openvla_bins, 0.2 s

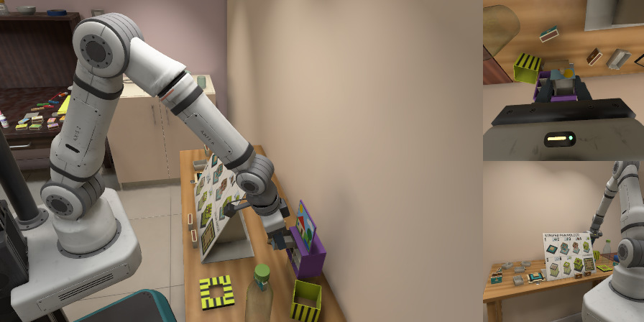R 97 198 772, 30 76 58, -19 -54 82, 41. Base. Camera 734, 3 -84 -55

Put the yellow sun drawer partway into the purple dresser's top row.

129 128 128 128 128 128 90 128 128 128
